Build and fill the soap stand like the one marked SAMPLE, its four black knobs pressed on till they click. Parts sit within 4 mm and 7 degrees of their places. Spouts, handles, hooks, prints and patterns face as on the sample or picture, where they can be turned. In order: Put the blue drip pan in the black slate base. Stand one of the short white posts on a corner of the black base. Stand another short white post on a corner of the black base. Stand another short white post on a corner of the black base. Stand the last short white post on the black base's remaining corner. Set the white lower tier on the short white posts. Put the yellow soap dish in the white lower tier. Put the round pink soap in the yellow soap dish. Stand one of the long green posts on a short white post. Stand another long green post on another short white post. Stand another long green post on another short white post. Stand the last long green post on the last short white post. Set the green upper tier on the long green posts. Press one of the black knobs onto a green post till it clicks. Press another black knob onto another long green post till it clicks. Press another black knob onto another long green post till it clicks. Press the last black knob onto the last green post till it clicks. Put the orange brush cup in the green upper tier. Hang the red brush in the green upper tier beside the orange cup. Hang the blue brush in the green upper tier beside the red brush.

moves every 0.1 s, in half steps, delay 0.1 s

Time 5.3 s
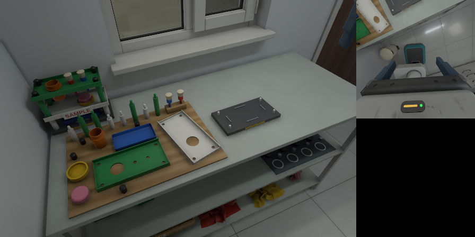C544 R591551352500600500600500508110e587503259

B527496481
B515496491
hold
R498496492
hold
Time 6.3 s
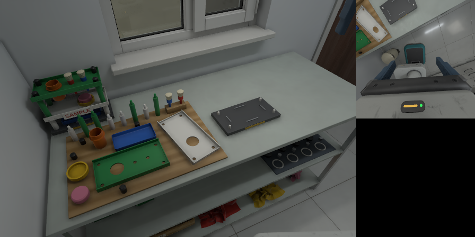C544 R596551362500600500600500502110e586503270

hold
B500500500
B503500503
B511500512
B522500525
B532501542
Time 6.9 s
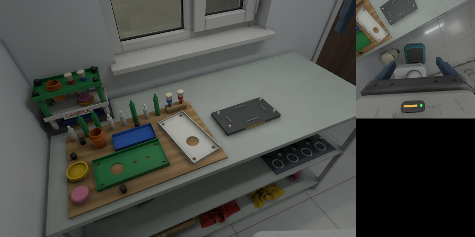C544 R596551364500600501600500502110e586503271

R498502504 B540502560
R496500500 B546504574
B551505584
B553507589
R498500502 B552507589
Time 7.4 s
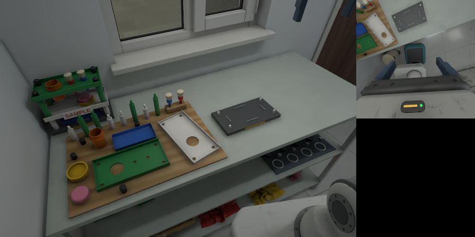C544 R582551384500600500599500514110e583503291

B548508585
B543510573
B534510557
B524511536
R504498498 B512513511
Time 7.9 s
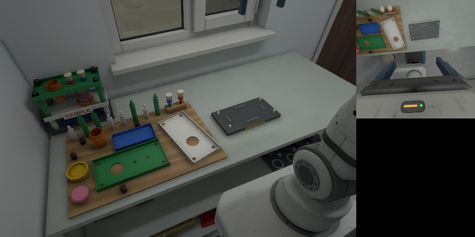C544 R550551404500600500592500538110e576503314

R504500500
hold
hold
hold
hold
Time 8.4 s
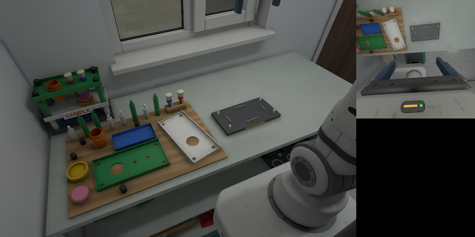C544 R550551405500600500592500539110e575503316

hold
hold
hold
R496500500 B500500500
R478500499
R454500501
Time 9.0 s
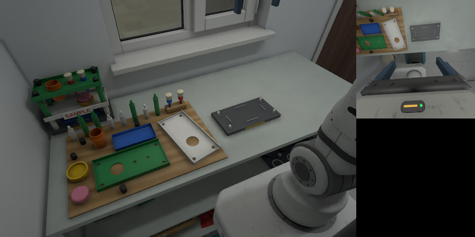C544 R549551406500600500592500539110e575503316

R426510502
R404522503500500500460
R392530502500500500460
R388532502500500500460
R388534502
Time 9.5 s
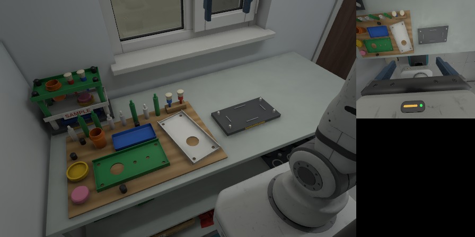C544 R528556405500600500592499539105e572503322

R388536502500500502460
R388536502500500502460
R390538502500500502460
R394548502500500502460
R400558502500500502460
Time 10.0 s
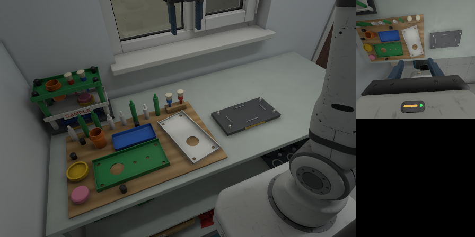C544 R500565405500600500592500539060e561505333

R410570501500500500461
R418580501
R430592500
R440598501
R450602501
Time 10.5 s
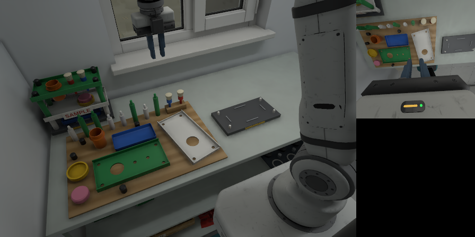C544 R478585405501600500592499539016e547510342

R456606500
R464610500
R472612502
R478612499
R482612499
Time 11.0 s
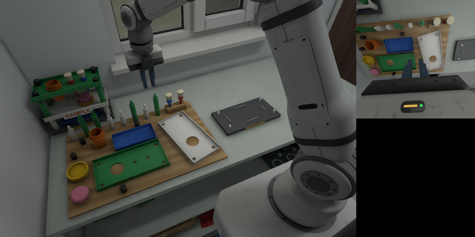C544 R469613405501600500592499538016e535517350

R486614501
R490614501
R492608500
R496598498
R498580500
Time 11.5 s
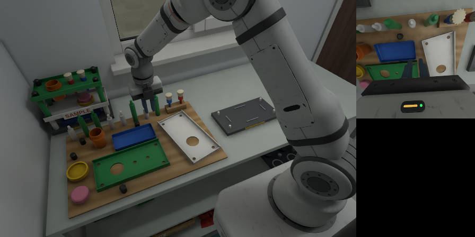C544 R465641405501600500592499538016e525526357

R498558500
R500530500
R500510498
hold
hold
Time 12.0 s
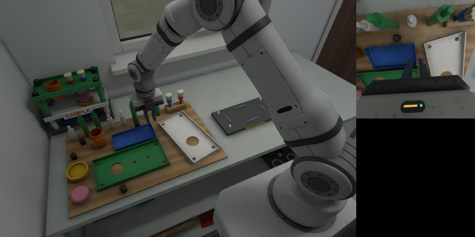C544 R465652405500600500592500538016e520532361

hold
R502518500
R502538500
R502556500498502500500
R500558500
R500552498500500502500
